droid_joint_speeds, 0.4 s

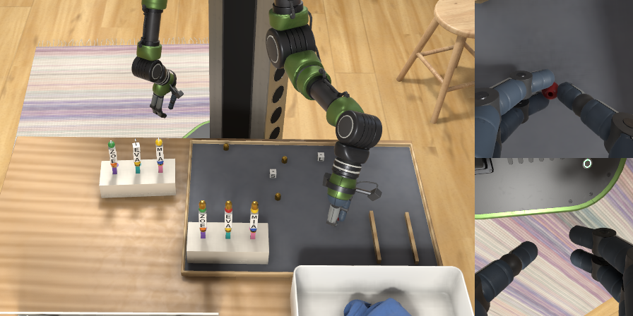R joints -20 -12 37 14 -64 10, 73 -199 506, 0 -1 -100, 100 0 0, 27, tips 0 -23 145, 12 22 147, -12 22 147. L joints 60 10 90 27 -74 133, 364 629 867, -3 0 -100, 97 25 -3, 3, tips 0 11 146, 12 -8 146, -12 -11 147. Torso joints 684. Base. Camera 1283 1043 2102, -54 -42 -73, -63 78 2

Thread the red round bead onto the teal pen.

[0.00, 0.00, 0.00, 0.00, 0.00, 0.00, 0.78, 0.000, 0.000, 0.000, 0.000, 0.000, 0.000, 0.000, 0.000, 0.000, -0.06, -0.03, 0.04, -0.01, 0.00, 0.04, 1.00, 0.000, 0.000, 0.000, 0.000, 0.000, 0.000, 0.000, 0.000, 0.000, 0.000, 0.000, 0.000, 0.000]
